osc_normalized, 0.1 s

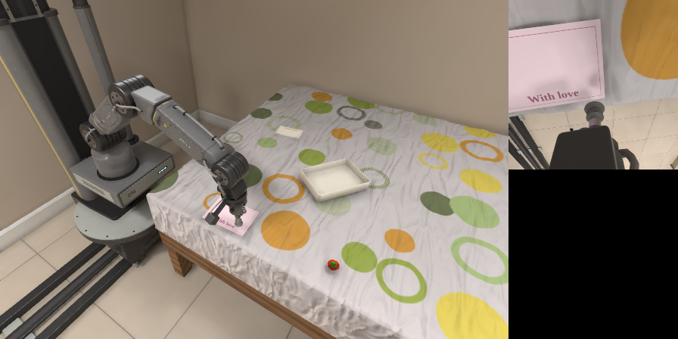R 671 -38 35, 9 0 -100, 98 16 9, 40. Base. Camera 971 -452 674, -39 65 -65, 86 51 0

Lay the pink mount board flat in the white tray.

[0.009, -0.001, -0.044, 0.000, 0.031, 0.000, -1.00, 0.000, 0.000, 0.000]
